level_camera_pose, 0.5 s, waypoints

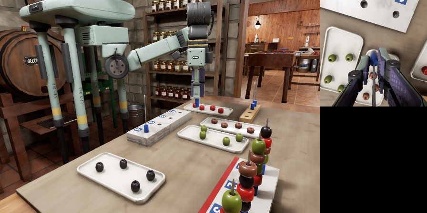R 122 157 665, 1 100 1, 32 -1 95, 12. Base. Camera 291, -1 29 96, 100 3 0
R530539416501600501532499595012 B500500500

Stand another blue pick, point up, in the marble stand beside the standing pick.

R502544406500600500532500595009
